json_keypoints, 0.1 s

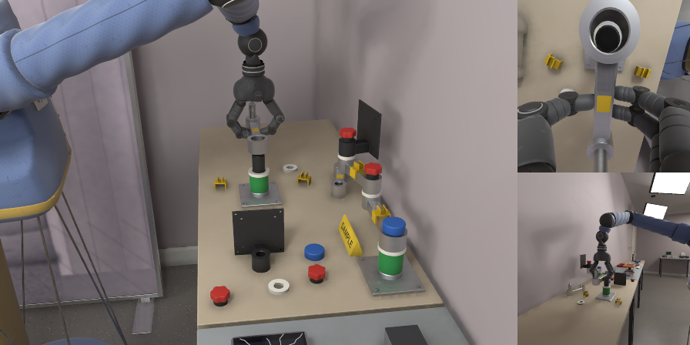R 687 21 145, 0 2 -100, -100 10 1, 20, tips 0 -22 158, 15 21 160, -15 21 160. Base. Camera 447 -1354 712, 16 88 -44, 98 -19 -3
{"arm": {"points": [687.6, 18.6, 264.6, 707.0, 18.9, 144.5, 667.1, 22.7, 144.7], "thumb": [0.0, -22.0, 157.6], "index": [15.2, 20.7, 159.6], "middle": [-15.2, 20.6, 159.9]}, "base": [0.0, 0.0, 0.000]}

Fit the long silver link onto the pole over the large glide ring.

{"arm": {"points": [687.5, 15.9, 260.7, 699.3, 19.7, 140.6, 674.4, 22.0, 140.9], "thumb": [0.0, -10.9, 151.6], "index": [15.2, 10.7, 154.6], "middle": [-15.2, 9.6, 154.8]}}
